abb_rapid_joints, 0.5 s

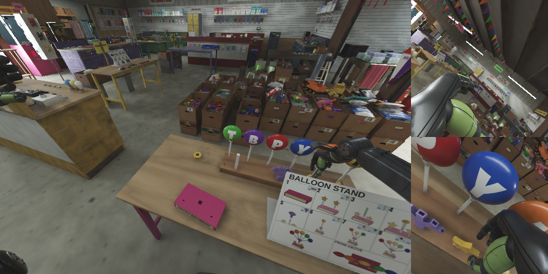R joints 64 61 -70 71 68 -61 26, 553 -467 161, -19 5 -98, 95 -24 -20, 19, tips 15 23 124, 15 70 125, 6 44 74, -10 40 66, -21 39 60. L joints 16 47 61 142 72 -76 90, 333 365 623, 75 -66 4, -63 -73 -28, 96, tips 15 12 123, 21 -106 124, 4 -106 125, -13 -107 122, -28 -104 102. Torso joints 457. Base. Camera 108 6 698, 77 6 -63, 8 -100 0
T_ROB_R: MoveAbsJ [64.5,61.2,-69.7,71.2,68.2,-60.5,26.2], vmax, fine, tool0;
T_ROB_R: g_MoveTo 18.8;
T_ROB_R: Set_thumb [14.7,22.9,124.2];
T_ROB_R: Set_index [15.0,70.0,125.4];
T_ROB_R: Set_middle [6.3,43.6,74.0];
T_ROB_R: Set_ring [-9.7,40.3,65.9];
T_ROB_R: Set_little [-21.4,38.8,59.7];
T_ROB_L: MoveAbsJ [16.2,46.5,60.6,141.9,72.3,-75.6,90.2], vmax, fine, tool0;
T_ROB_L: g_MoveTo 96.0;
T_ROB_L: Set_thumb [15.0,12.0,123.1];
T_ROB_L: Set_index [21.1,-105.6,124.2];
T_ROB_L: Set_middle [4.0,-106.2,125.3];
T_ROB_L: Set_ring [-12.6,-106.9,121.5];
T_ROB_L: Set_little [-28.2,-104.4,102.2];
Set_torso [457.3];
Set_base [0.0,0.0,0.0];

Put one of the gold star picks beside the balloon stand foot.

T_ROB_R: MoveAbsJ [62.9,60.5,-69.1,68.8,70.2,-58.7,24.2], vmax, fine, tool0;
T_ROB_R: g_MoveTo 18.7;
T_ROB_R: Set_thumb [14.4,23.0,124.2];
T_ROB_R: Set_index [14.8,70.2,124.8];
T_ROB_R: Set_middle [6.2,43.8,74.6];
T_ROB_R: Set_ring [-10.0,40.4,65.8];
T_ROB_R: Set_little [-21.2,38.8,59.9];
Set_base [-0.2,0.1,0.0];
